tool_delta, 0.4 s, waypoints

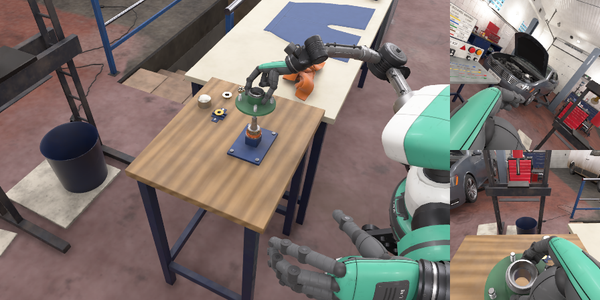R 87 701 925, -42 82 -40, -69 0 72, 46, tips 14 15 124, 23 76 125, 5 77 125, -10 42 56, -22 42 51. L 110 440 276, -54 25 80, 84 16 52, 96, tips 15 12 123, 21 -106 124, 4 -106 125, -13 -107 122, -28 -104 102. Base. Camera 1763, -1 71 70, 100 1 0

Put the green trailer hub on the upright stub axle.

R478500528500494501486t507540487i498480495m500480493r500500500l501499501 L500500498500500500500 B500500500
